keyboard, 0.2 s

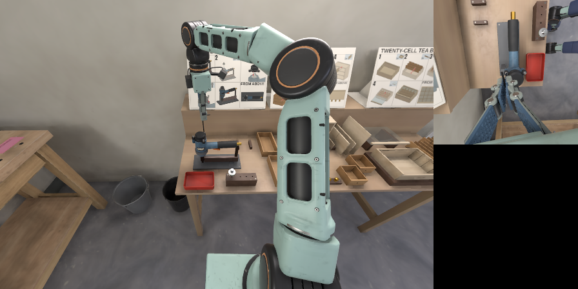R -56 367 555, 2 100 -1, 24 -1 -97, 3. Base. Camera 1472, 0 70 72, 100 0 0

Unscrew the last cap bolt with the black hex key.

> a2 w1 q26 j1 x3
